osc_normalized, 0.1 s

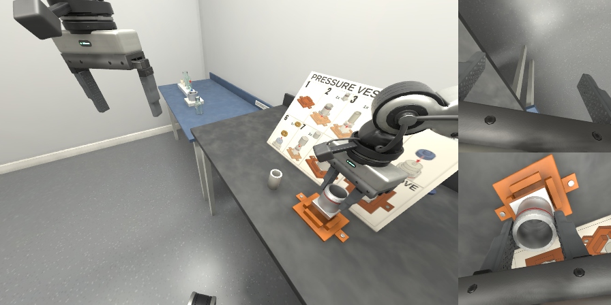R 365 -194 96, 0 0 -100, 90 44 0, 45. L 379 260 267, 0 0 -100, 0 100 0, 110. Base. Camera 124 14 396, 75 12 -65, 16 -99 0

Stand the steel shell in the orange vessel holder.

[0.001, 0.004, -0.031, 0.000, 0.000, 0.000, 0.37, 0.000, 0.000, 0.000, 0.000, 0.000, 0.000, -1.00, 0.000, 0.000, 0.000]
